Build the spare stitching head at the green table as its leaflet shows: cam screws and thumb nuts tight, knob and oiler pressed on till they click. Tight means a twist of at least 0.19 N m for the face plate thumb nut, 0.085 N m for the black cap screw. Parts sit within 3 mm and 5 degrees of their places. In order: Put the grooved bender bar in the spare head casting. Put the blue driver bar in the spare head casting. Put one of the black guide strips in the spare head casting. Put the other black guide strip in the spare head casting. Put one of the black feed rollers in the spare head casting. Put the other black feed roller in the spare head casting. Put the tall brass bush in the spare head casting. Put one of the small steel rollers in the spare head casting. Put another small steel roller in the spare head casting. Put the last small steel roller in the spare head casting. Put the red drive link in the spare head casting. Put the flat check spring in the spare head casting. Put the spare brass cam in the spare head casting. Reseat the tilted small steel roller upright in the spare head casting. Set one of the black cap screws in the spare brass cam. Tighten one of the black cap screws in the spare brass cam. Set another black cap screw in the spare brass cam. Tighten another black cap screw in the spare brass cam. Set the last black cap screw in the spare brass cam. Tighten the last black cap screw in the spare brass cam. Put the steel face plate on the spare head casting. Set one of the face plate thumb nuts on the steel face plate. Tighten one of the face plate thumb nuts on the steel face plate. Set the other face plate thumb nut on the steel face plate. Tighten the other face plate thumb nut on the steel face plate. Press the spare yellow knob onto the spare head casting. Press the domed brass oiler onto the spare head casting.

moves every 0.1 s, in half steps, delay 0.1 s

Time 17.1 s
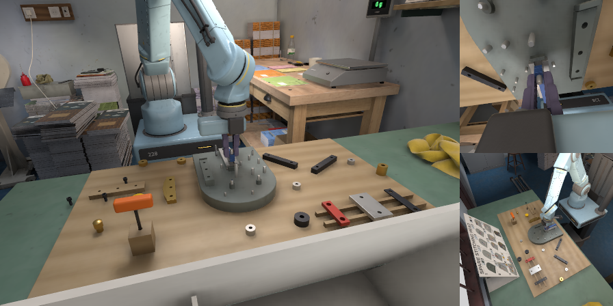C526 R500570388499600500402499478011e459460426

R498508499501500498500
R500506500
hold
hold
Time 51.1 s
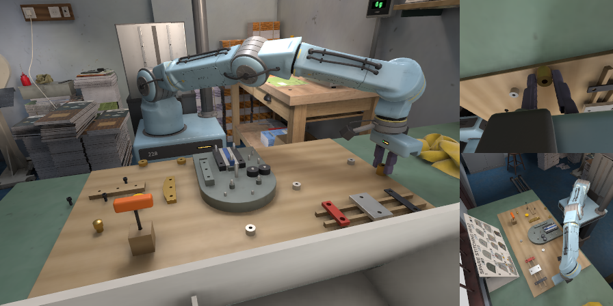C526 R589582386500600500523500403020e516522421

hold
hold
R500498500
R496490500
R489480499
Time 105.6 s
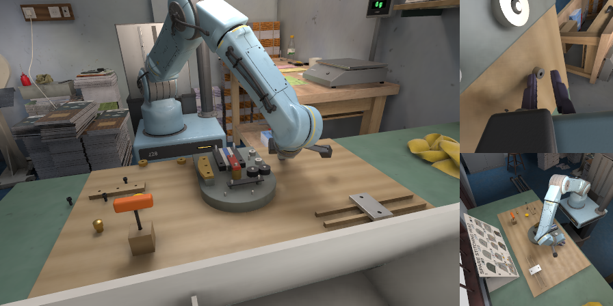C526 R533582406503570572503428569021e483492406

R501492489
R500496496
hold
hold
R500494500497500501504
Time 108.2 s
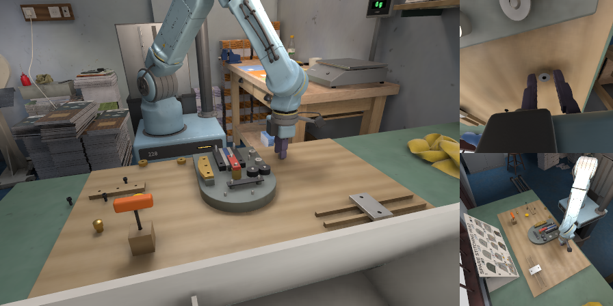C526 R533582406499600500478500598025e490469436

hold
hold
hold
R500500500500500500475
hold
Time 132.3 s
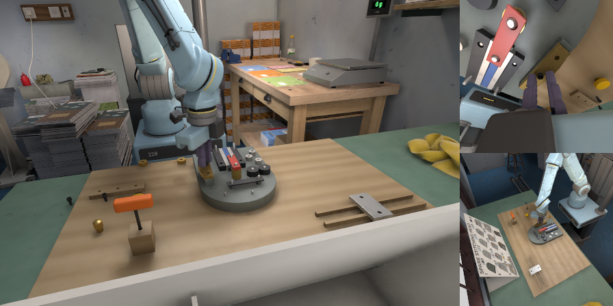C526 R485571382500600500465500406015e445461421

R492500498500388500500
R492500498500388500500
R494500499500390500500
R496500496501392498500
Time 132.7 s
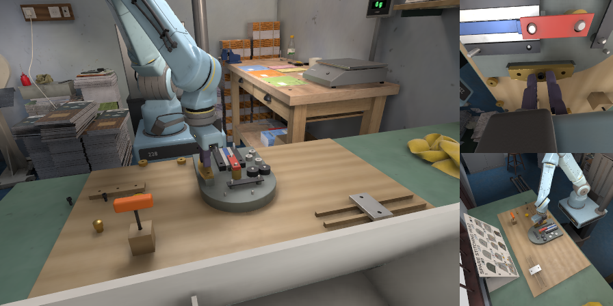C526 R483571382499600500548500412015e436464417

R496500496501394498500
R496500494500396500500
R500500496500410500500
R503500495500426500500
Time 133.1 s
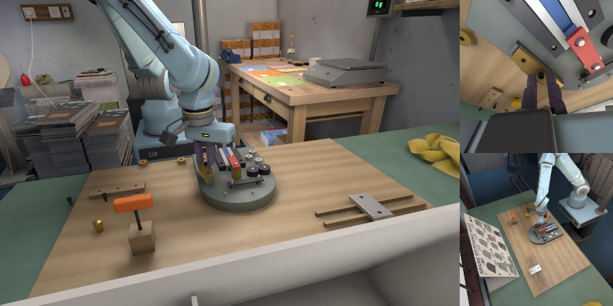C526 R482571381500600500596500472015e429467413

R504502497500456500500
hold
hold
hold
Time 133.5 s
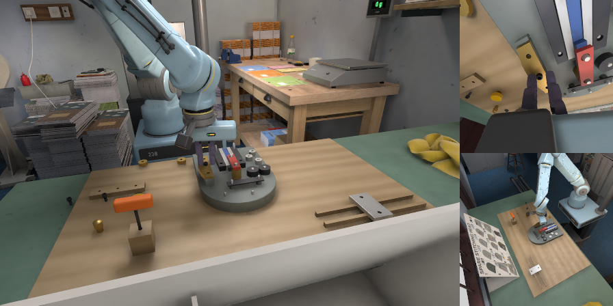C526 R483571381500600500600500499015e427469411

R500500500500500500485
hold
hold
hold
hold
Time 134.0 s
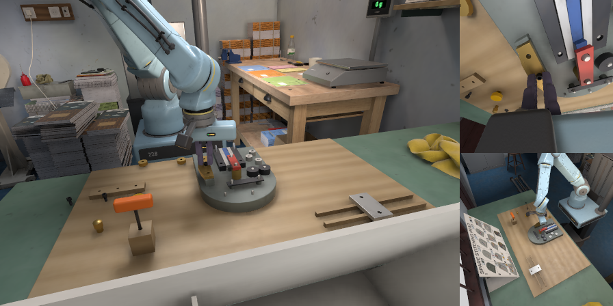C526 R483571381500600500600500499009e427469411

hold
R500500500500514500500
R500500500500540500500e504496502
R502500501500568500500
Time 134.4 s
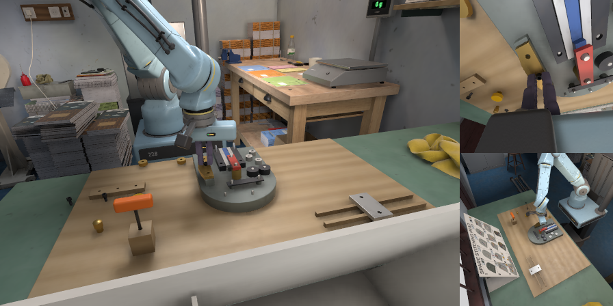C526 R483571381500600500600500495008e428469411

R502500501500590500500
R502500501500604500500
R502500501500606500500
R502500501499608502500
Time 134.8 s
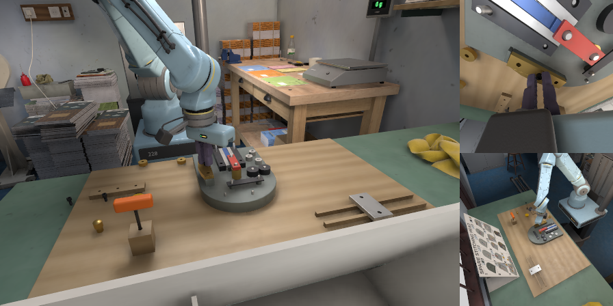C526 R483571382500600501578500437008e432466414

R503500499499610502500
R503500499499614502500
R504500497499614502500
R504500497499614502500
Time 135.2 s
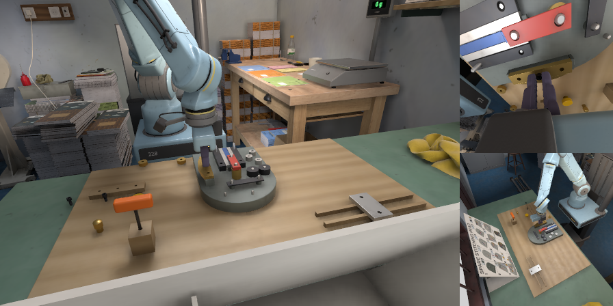C526 R484571382500600500505500400008e439463418

R502500496500612500500
R502500496500612500500e529494514
R502500496502614501500
R500500496502614501500
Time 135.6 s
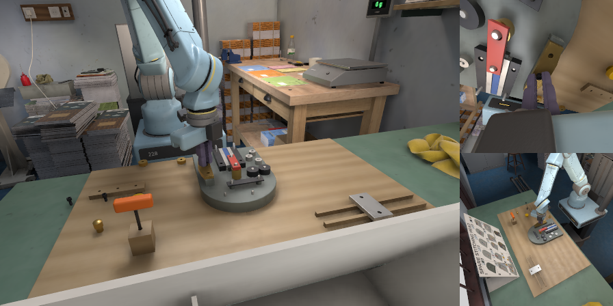C526 R485571382501600500428500431008e447461422

R500500496501614503500
R497500496501614503500
R497500496500614500500
R497500496500614500500
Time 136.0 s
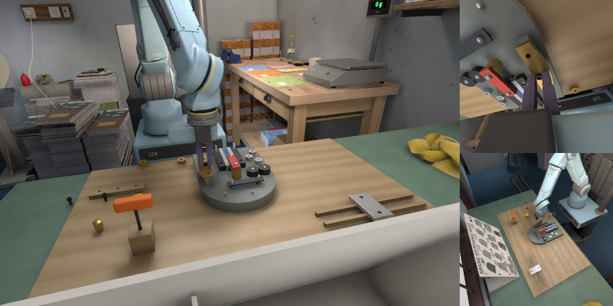C526 R485571381500600500400500510008e454460425

R496500498502614501500
R496500498502612501500
R496500498502614501500e528502512
R496500500500612500500
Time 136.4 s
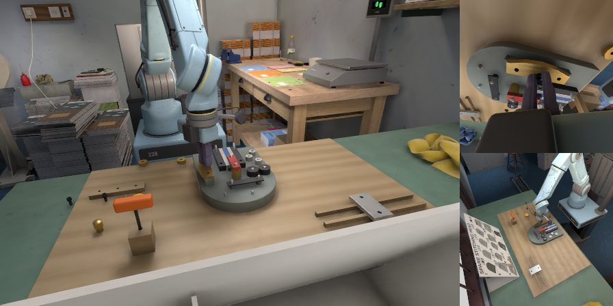C526 R485571380500600500443500582008e461459429

R496500500500612500500
R496500500502614501500
R497500501502614501500
R497500501500608500500
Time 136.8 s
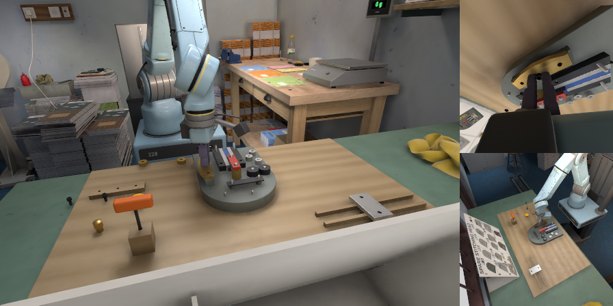C526 R484571380500600501525499597008e468460432

R499500502499590502500
R499500502499566502500
R500500500498534499500
hold
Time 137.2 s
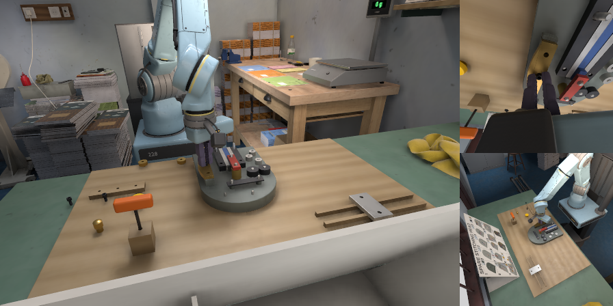C526 R483572380499600501580500559008e475461435

hold
R501500498500500500510
R501500498500500500506
hold
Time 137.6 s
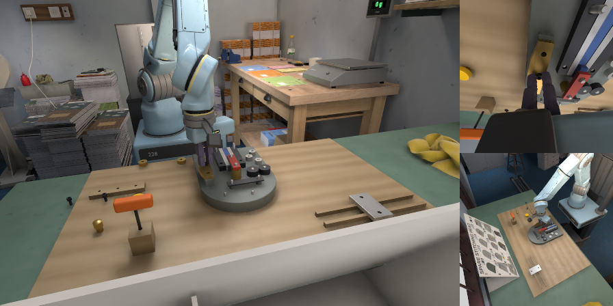C526 R483571380500600501583500556011e475461435

hold
R500500500500490500500
R499500497500464500500e480496490
R497500496500436500500
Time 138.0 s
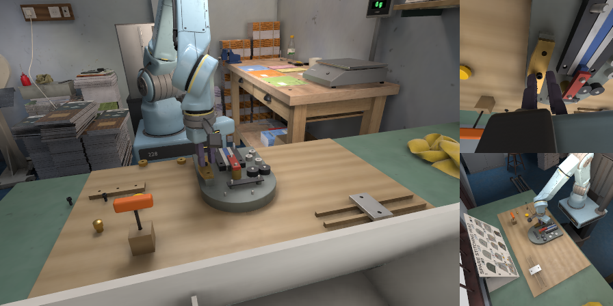C526 R483571380500600501581500558015e475461435

R500500496500412500500
R506500496500394500500
R508500497500388500500
R506500501500388500500
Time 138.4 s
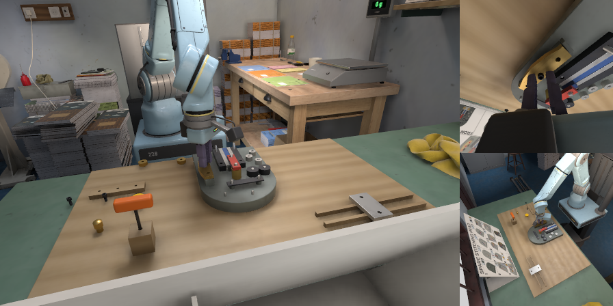C526 R484572379500600500531500595015e469460431

R506500501500388500500
R505500503500386500500
R505500503500388500500
R504500504500388500500
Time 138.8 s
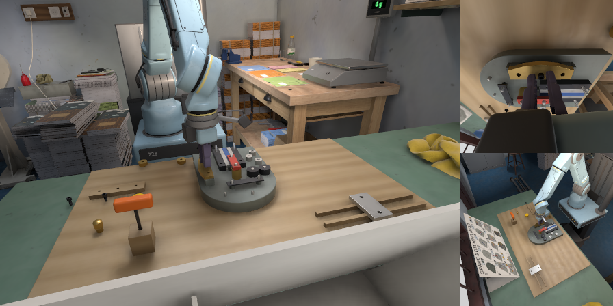C526 R485572379500600500448500585015e462460428

R504502506500386500500e462502481
R503502508500388500500
R501500507500388500500
R499500506500386500500
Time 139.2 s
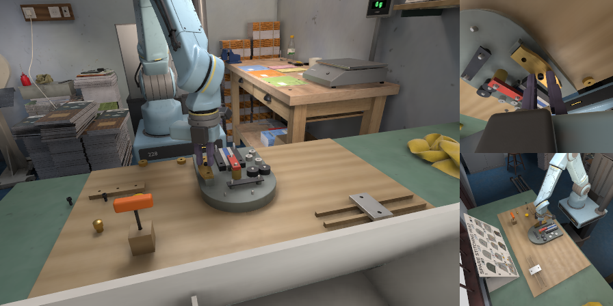C526 R486572381500600500401500517015e454460425

R497500505500386500500
R497500505500388500500
R496498504500386500500
R494500504500388500500
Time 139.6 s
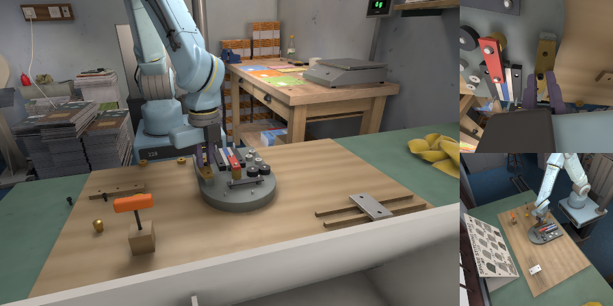C526 R485572382500600500423500436015e447461422

R494500504500388500500
R495500502500386500500
R493500501500388500500
R492500498500388500500e459516479
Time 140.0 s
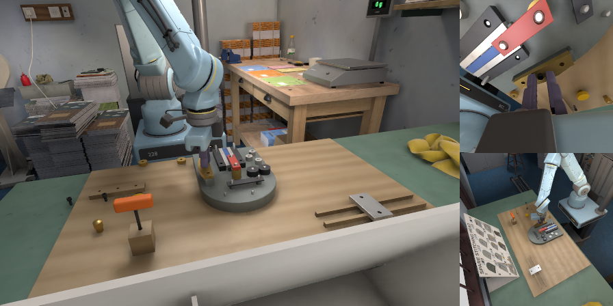C526 R484571382500600500498500400015e440462419

R493500496501390498500
R494500495501392498500
R497500496500392500500
R498500495500396500500
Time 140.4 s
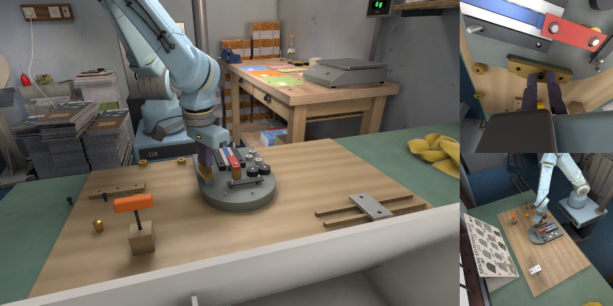C526 R483571382500600501573500432015e432466414

R501500494500408500500
R502502496500430500500
R503500499500460500500
R501500498501486498500
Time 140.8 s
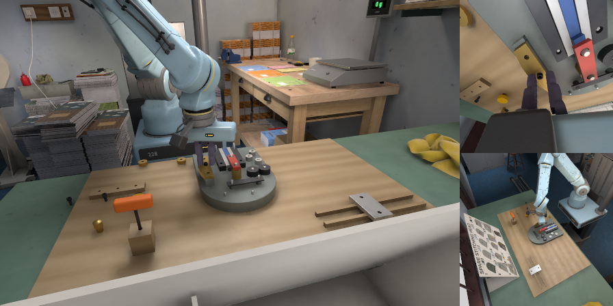C526 R483571381499600500600501493015e427469411

hold
hold
R500500500500502500485
hold
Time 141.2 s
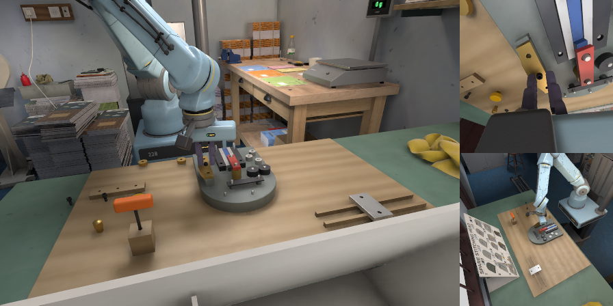C526 R483571381500600501600500500015e426470411

hold
hold
hold
hold
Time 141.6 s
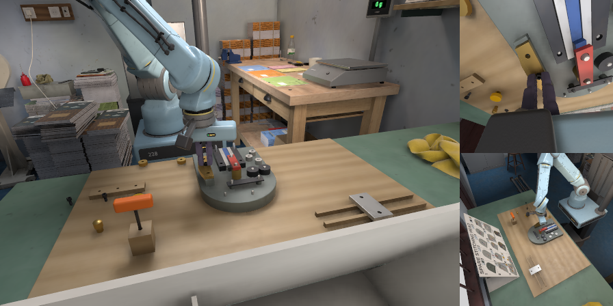C526 R483571381500600500600500499008e427470411

R497500501500504500500
R499500502500528500500
R501500503499558502500
R501500503499584502500
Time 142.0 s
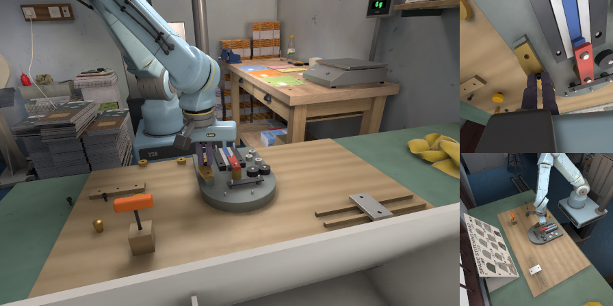C526 R483571381500600500600500490007e427469411

R501500503500600500500e522486513
R503500504500606500500
R504500502500608500500
R504500502500610500500
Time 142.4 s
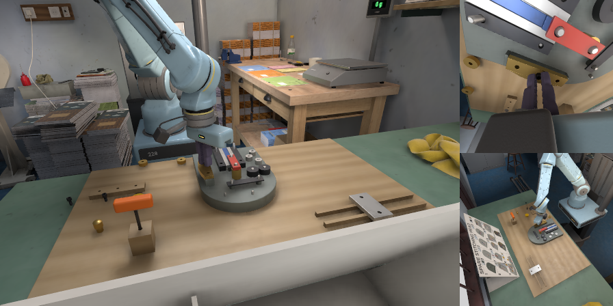C526 R483572381500600500569500428007e432466414

R504500502500612500500
R504500500500614500500
R504500500502614501500
R504500497501614503500
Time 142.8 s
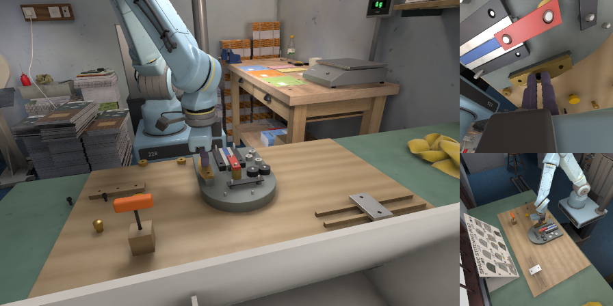C526 R484572382501600500492500400007e440463419

R504500497501612503500
R502500496500614500500
R502500496500614500500e530496513
R500502496500614500500
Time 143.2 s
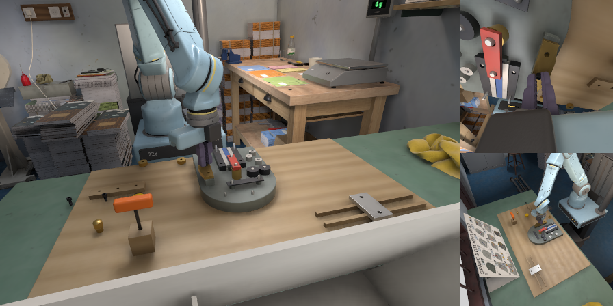C526 R485572382500600500419500442007e448460422

R500502496500614500500
R500500496502614501500
R498500495502612501500
R497500496500614500500
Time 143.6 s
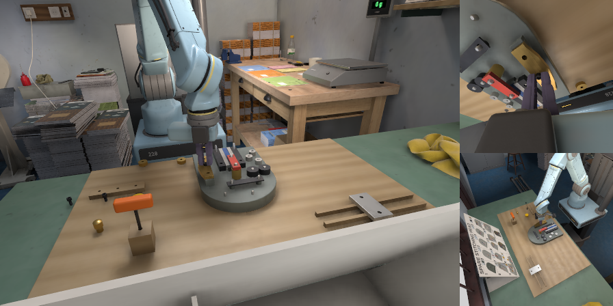C526 R485572381500600500403500524007e455460426

R497500496500614500500
R495500497502614501500
R495500497502614501500e528502512
R494500499500614500500
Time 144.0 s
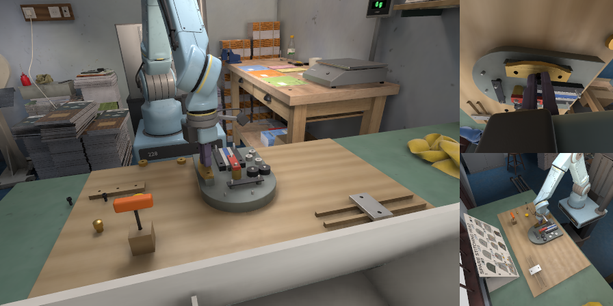C526 R485572380500600500455500589007e462460429

R496500500500612500500
R496500500500614500500
R495500502502612501500
R496500503502598501500
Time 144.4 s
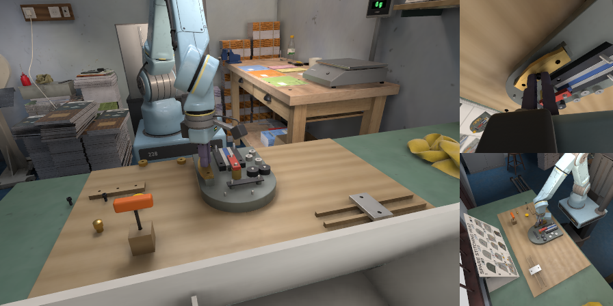C526 R484572380500600500539499592007e469460432

R497500501500578500500
R497500501499548502500
hold
R500500500500502500500
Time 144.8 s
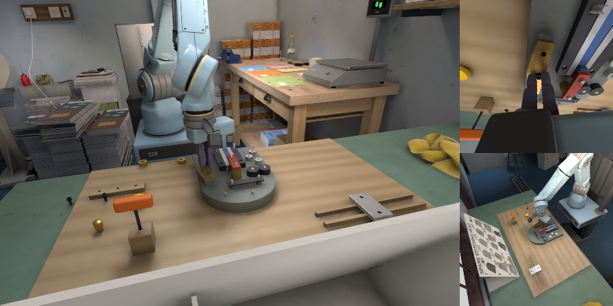C526 R483572380500600501583499555007e475461435

hold
R500500500500500500510
R500500500500500500507
hold
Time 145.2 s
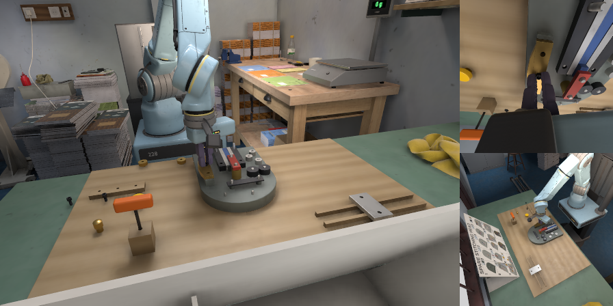C526 R483572380500600501584500554010e476461435

hold
R500500500500498500500
R499500497500476500500e484496492
R498500495500448500500
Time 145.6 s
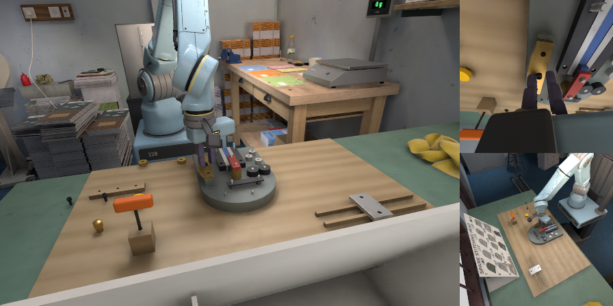C526 R483572380500600501583500556015e475461435

R498500495500418500500
R504500497500396500500
R505500498500390500500
R507500499500386500500
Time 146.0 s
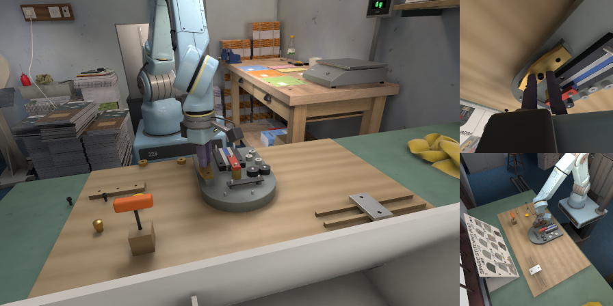C526 R483572379500600500531500595015e469460432

R507500499501386498500
R506500501500386500500
R505500503500386500500
R506500505500388500500
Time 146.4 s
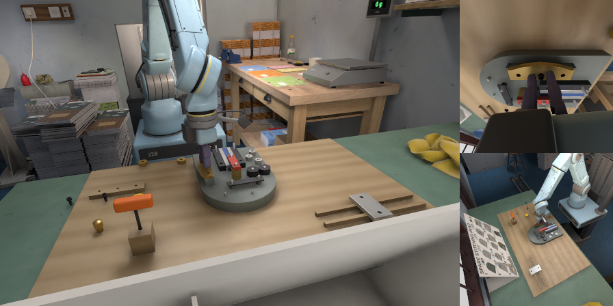C526 R485572379500600500448500585015e463460428

R504500504500386500500
R504500506500388500500e463502484
R501502507500388500500
R498502508500386500500
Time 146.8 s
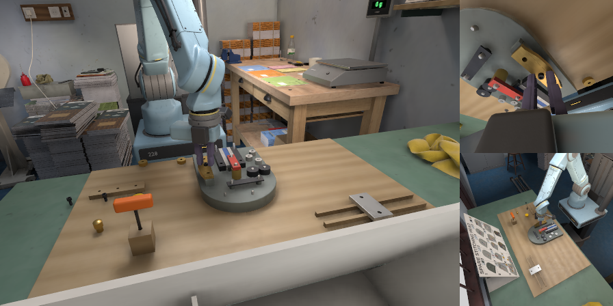C526 R486572380500600500401500516015e455460425

R498500508500386500500
R497498505500386500500
R496500504500388500500
R496500504500386500500
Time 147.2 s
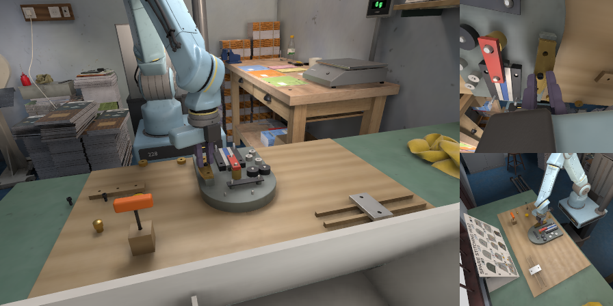C526 R485572382500600500424500435015e448461422

R494500504500388500500
R493500501500386500500
R493500501500386500500e457514479
R494500499501388498500
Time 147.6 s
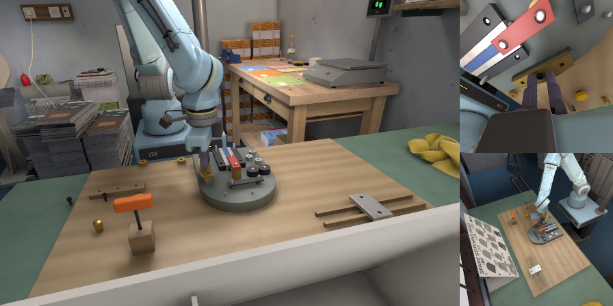C526 R484572382499600500500500400015e441462419

R493500496501388498500
R495500497500390500500
R497500496500394500500
R496502494501396498500
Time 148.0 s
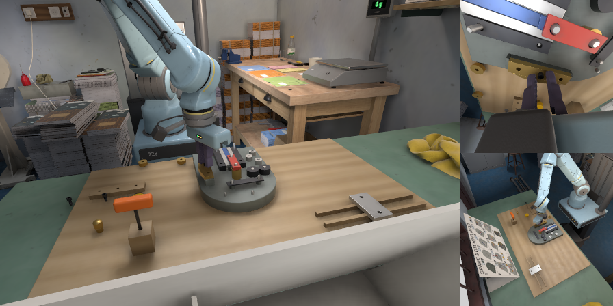C526 R483572382499600500574501433015e432466415

R496500494501404498500
R502500496500418500500
R504500497500444500500
R501502498500474500500
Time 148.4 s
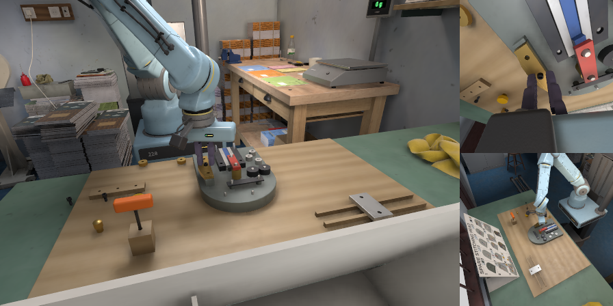C526 R483572381500600500600500494015e427469411

R501500498
hold
R500500500
R500500500500502500485
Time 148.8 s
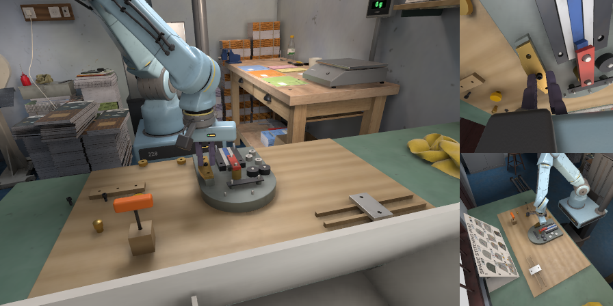C526 R483572381500600500600500500015e426470410

hold
R500500500
hold
hold
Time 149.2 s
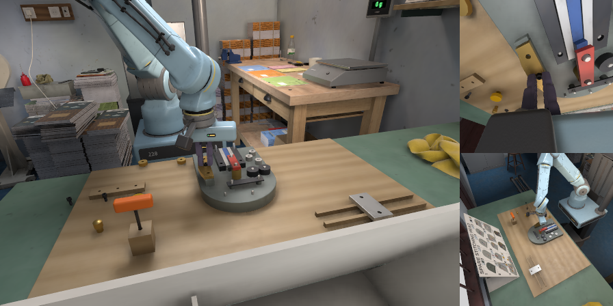C526 R483572381500600500600500499009e427470410

hold
R500500500500516500500
R502500501500542500500
R504500502500570500500
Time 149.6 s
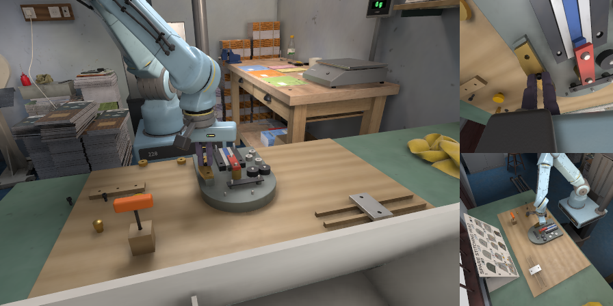C526 R483572381500600500600500490008e427470411

R503500504500592500500
R504500502500604500500e525484517
R504500502499608502500
R504500502499608502500
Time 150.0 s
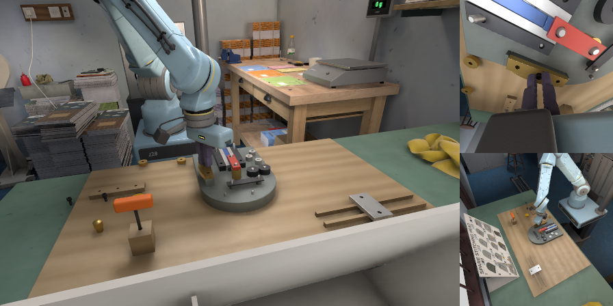C526 R483572382500600501570500428008e431467414

R504500500499612502500
R504500500500614500500
R505500498500612500500
R505500498500612500500e531490513
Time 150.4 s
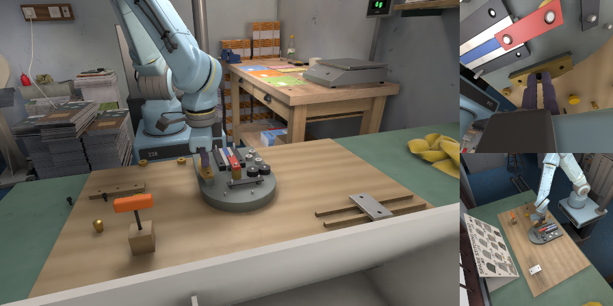C526 R484572382500600500492500400008e439463418

R504500497499612502500
R504500496499614502500
R503500495500614500500
R502500496500614500500
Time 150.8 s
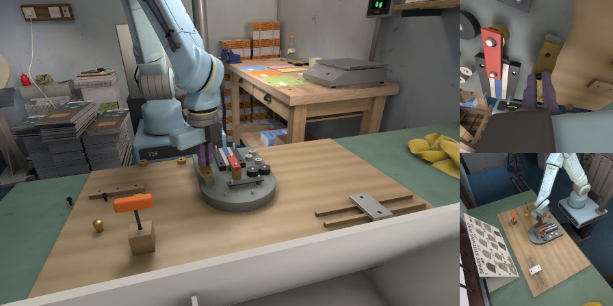C526 R485572381500600500420500441008e447461421

R501500498502612501500
R501500498502612501500
R499500497500614500500
R499500497500616500500e527498513
